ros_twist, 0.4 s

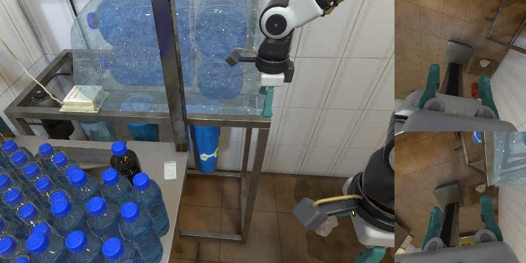R 422 -293 223, 0 0 -100, 0 -100 0, 72. L 338 40 253, 0 0 -100, 0 -100 0, 72. Camera 509 207 611, 12 -70 -70, -99 -11 -5

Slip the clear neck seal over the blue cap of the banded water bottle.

right_twist: {linear: {x: -0.002, y: 0.001, z: -0.090}, angular: {x: 0.00, y: 0.00, z: 0.00}}
right_gripper: {position: 0.072}
left_twist: {linear: {x: 0.001, y: 0.000, z: -0.089}, angular: {x: 0.00, y: 0.00, z: 0.00}}
left_gripper: {position: 0.072}
